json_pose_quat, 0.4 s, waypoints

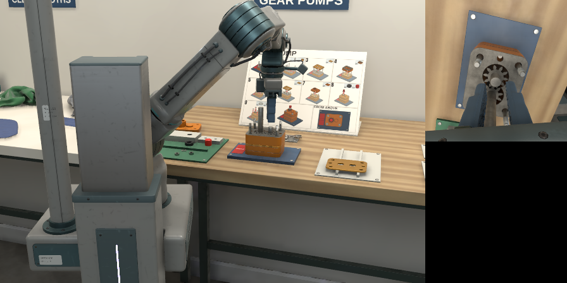R 329 -355 115, 0 0 -100, -100 0 0, 23. Camera -1068 -212 492, 95 2 -31, 2 -100 -1
{"arm": {"position": [0.329, -0.355, 0.115], "rotation": [0.001, -0.708, 0.706, 0.001], "gripper": 0.023}}

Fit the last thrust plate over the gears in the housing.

{"arm": {"position": [0.329, -0.356, 0.124], "gripper": 0.063}}
